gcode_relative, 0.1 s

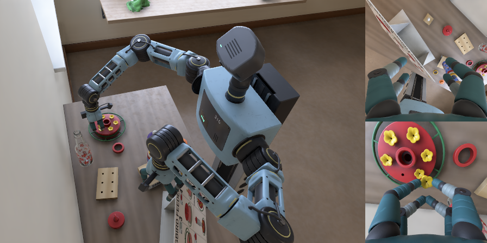R 499 -367 91, 0 1 -100, -11 99 1, 18, tips 18 -16 130, 19 18 131, -19 5 127, -19 -6 127. L 381 168 409, 0 0 -100, 52 -86 0, 72, tips 19 44 131, 19 -44 131, -19 -44 131, -19 44 131. Base. Camera 539 503 1162, -32 -55 -77, -91 40 10

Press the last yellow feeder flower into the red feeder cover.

T1 G91 G1 X5.0 Y-17.2 Z-2.2 A-0.2 B-0.3 C-4.0 S3.8
T2 G91 G1 X0.1 Y-0.4 Z0.0 A0.0 B0.0 C0.0 S71.8
